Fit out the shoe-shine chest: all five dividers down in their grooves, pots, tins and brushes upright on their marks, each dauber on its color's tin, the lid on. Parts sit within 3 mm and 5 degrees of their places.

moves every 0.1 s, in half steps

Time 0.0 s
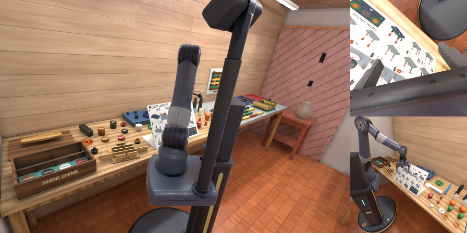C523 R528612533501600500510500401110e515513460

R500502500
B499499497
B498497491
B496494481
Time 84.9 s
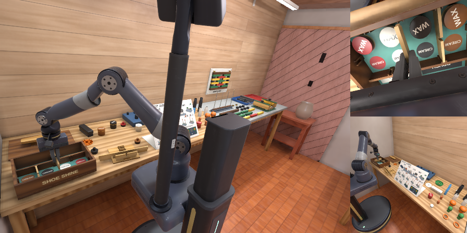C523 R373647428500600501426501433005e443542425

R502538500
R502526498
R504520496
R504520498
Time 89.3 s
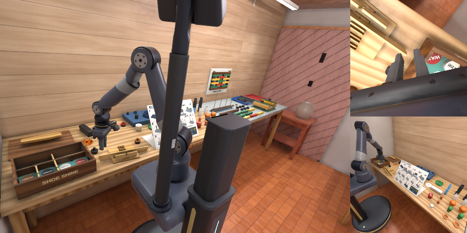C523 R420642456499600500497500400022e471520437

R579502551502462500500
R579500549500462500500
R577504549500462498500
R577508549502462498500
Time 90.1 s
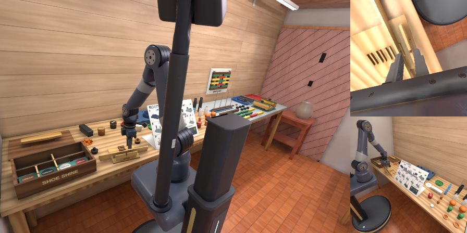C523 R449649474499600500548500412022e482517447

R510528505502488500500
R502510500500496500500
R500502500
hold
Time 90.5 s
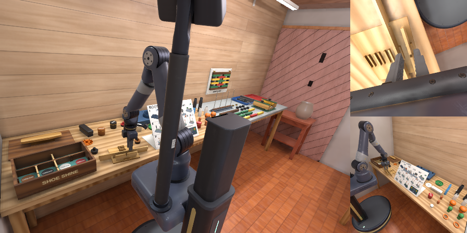C523 R450651474499600500551500414022e480519449

R498504498
R490516493
R482528491
R486542493
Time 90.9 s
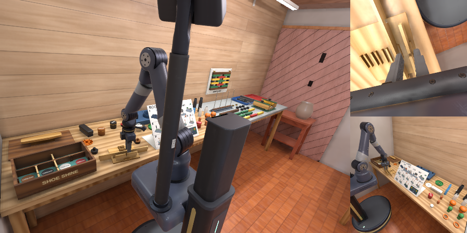C523 R447655473500600500551500414022e477520451

R494552498
R500544500
R500528500
R500516500
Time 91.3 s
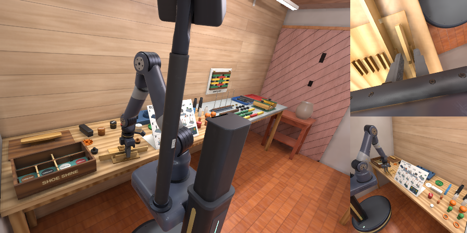C523 R447663473499600500551500414022e470526455

R500510500
hold
hold
R502502500500500500478
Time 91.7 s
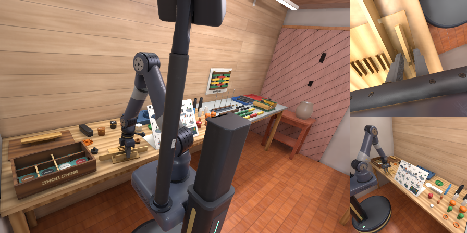C523 R447664473499600500551500414021e469526456

hold
hold
hold
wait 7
R500502498
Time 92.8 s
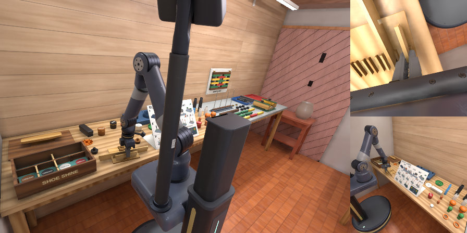C523 R447664473500600500551500414005e469526456

hold
hold
R500500500
R500488500
R500472500
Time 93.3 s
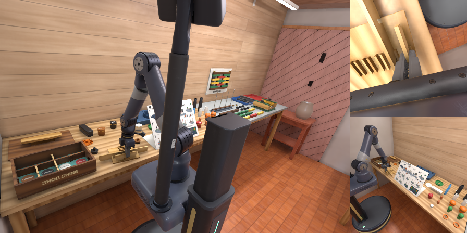C523 R447663473499600500551500414005e470526455

R502452500
R500434500500502500500
R494426496500514500500
R486432491500526500500
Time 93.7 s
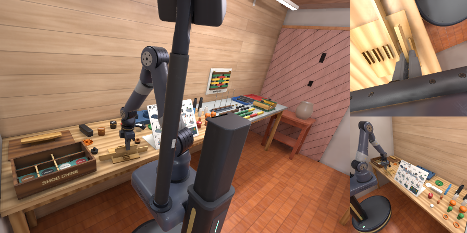C523 R447652472499600500549501413005e480518447

R469444484500534500500
R455460475500538500500
R444478469500538500500
R440490466498538500500
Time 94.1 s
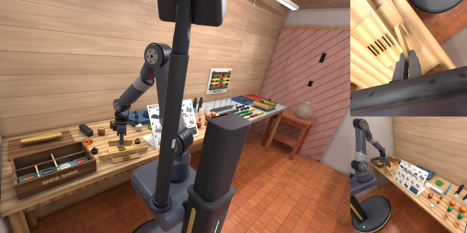C523 R438640468500600501522501402005e483516441

R438500466498538500500
R438504466500538502500
R438504466500538502500
R438506464500538500500
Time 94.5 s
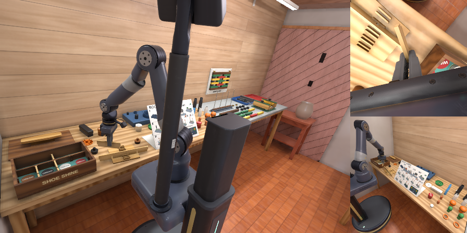C523 R424640460500600501494501400005e475518439

R438506466500538500500
R438506466500538502500
R438504466498538502500
R440504466498538500500
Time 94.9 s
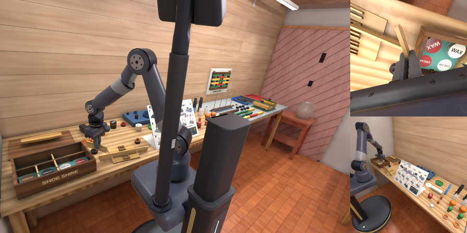C523 R410641453500600501466501406005e467522436

R438504466500538500500
R438506466500538502500
R440506466500538502500
R440504466500538500500
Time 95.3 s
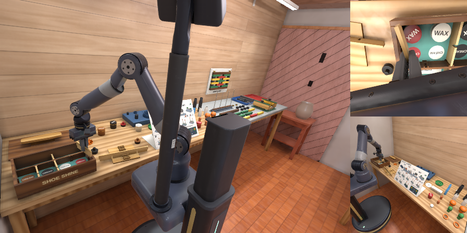C523 R398641447500600501443501418005e458527433

R446504471500532500500
R455504475500528502500
R475504487500516502500
hold
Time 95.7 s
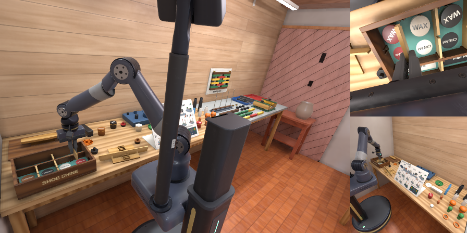C523 R387642441500600501426501433005e453532431

R500500500
hold
hold
hold
R502526500
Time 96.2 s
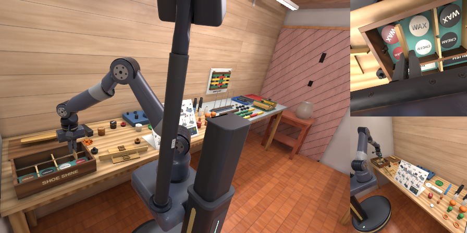C523 R387642441500600501426500433005e453532431

R502550500
R502552500
R502538498
R504526496
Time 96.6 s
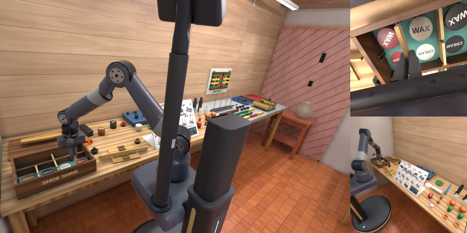C523 R387650441500600501426500433005e448536432

R506520496
R504520498
R502526500
R504528500
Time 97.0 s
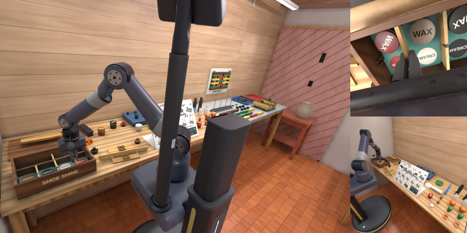C523 R387656440500600501426500433005e446538432

R504524502
R504524500
R504526500
R504524500
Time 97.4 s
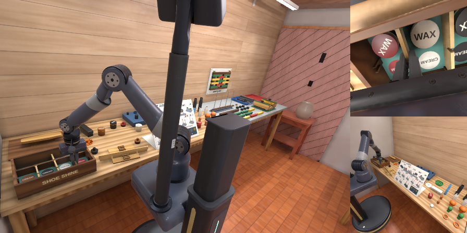C523 R387661440499600501426500433005e444540432

R504518500
R506510500
hold
hold
R502500500500500500500
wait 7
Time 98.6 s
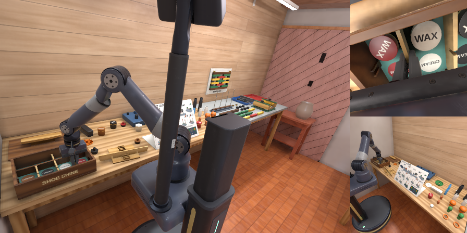C523 R387663440499600501426500433005e443541432

R502502500500500500511
hold
hold
hold
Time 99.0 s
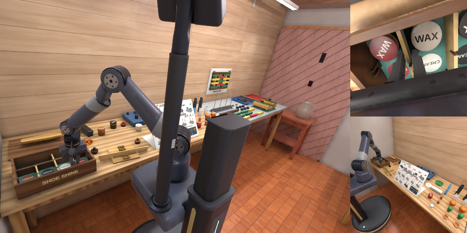C523 R387663440499600501426500433016e443541432

R500496500
R504478500
R506456500
R504430500
